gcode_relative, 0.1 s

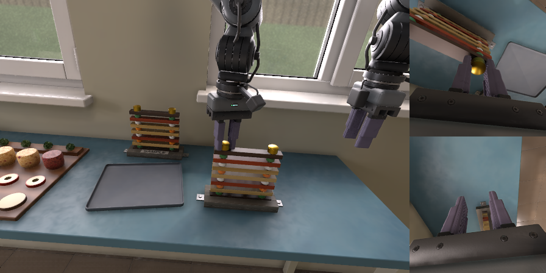R 276 -248 224, 0 0 -100, -100 -1 0, 38. L 277 61 182, 0 0 -100, -30 95 0, 24. Base. Camera -188 110 429, 89 0 -45, 4 -100 6

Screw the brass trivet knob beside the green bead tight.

T2 G91 G1 X0.0 Y0.0 Z0.0 A0.0 B0.0 C0.0 S38.3
